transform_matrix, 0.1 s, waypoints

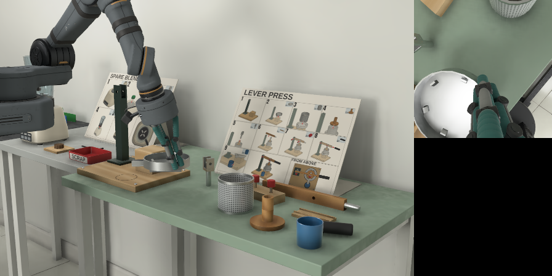R 405 -299 106, 33 -1 -94, -2 -100 0, 7. Base. Camera -318 -1480 484, 56 80 -22, 82 -57 0
matrix: 0.943 -0.024 0.332 0.405 -0.021 -1.000 -0.011 -0.299 0.333 0.003 -0.943 0.106; gripper: 0.007
base: 0.000 0.000 0.000

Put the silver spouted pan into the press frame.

matrix: 0.940 0.087 0.329 0.416 0.079 -0.996 0.037 -0.282 0.331 -0.009 -0.943 0.126; gripper: 0.000
base: 0.000 0.000 0.001
